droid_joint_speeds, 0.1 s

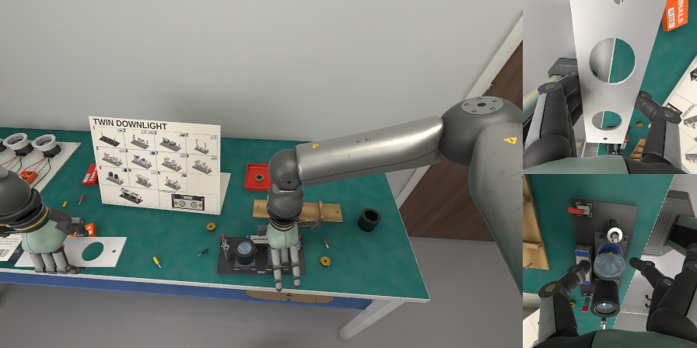R joints 89 17 -113 105 -67 -7 -13, 438 -47 879, 0 0 -100, -99 -17 0, 58, tips 0 -39 145, 23 102 129, 0 37 147, -23 102 129. L joints 117 81 -129 118 -78 -2 -55, 389 438 962, -1 0 -100, 100 0 -1, 48, tips 0 37 144, 23 -28 146, 0 -28 146, -23 -29 146. Torso joints 802. Base. Head 0 48. Camera 134 2 1527, 67 0 -74, 0 -100 0

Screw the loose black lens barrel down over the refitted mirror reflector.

[0.24, 0.17, 0.13, 0.20, -0.16, 0.21, -0.06, 0.50, 0.000, -0.036, 0.000, 0.000, 0.000, 0.000, 0.000, 0.025, 0.000, 0.000, 0.000, 0.000, 0.00, -0.01, 0.00, 0.00, 0.00, 0.00, 0.01, 0.74, 0.000, 0.000, 0.000, 0.000, 0.000, 0.000, 0.000, 0.000, 0.000, 0.000, 0.000, 0.000, 0.000, 0.000, 0.000, 0.00, 0.00, 0.00]
